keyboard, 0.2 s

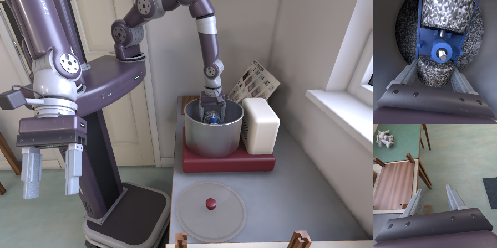R -234 279 243, 7 71 -70, -99 0 -10, 56. L 100 477 795, 1 100 0, -100 1 0, 79. Base. Camera 628, -1 53 85, 100 2 0

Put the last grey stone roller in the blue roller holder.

L> f1 z15
